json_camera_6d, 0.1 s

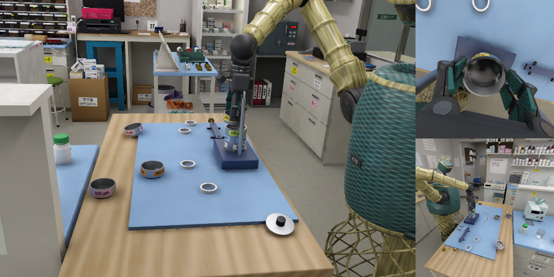R 95 -89 1294, -9 93 36, -13 -37 92, 74. Base. Camera 581, 4 -93 -37
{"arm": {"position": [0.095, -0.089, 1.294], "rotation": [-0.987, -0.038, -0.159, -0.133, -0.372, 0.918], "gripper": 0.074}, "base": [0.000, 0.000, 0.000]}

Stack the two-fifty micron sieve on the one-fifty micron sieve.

{"arm": {"position": [0.102, -0.078, 1.299], "rotation": [-0.985, -0.054, -0.164, -0.133, -0.368, 0.920], "gripper": 0.067}, "base": [0.000, 0.000, 0.000]}
